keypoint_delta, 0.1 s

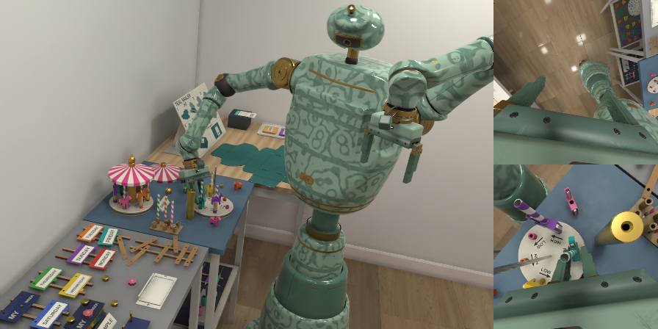R -84 894 1580, 29 90 -33, -74 0 -67, 20. L 377 446 1021, 0 100 0, -65 0 76, 110. Base. Camera 948, 4 42 91, 99 -11 0

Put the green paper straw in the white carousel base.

R500489500506501505494500494 L500500500 B500500500
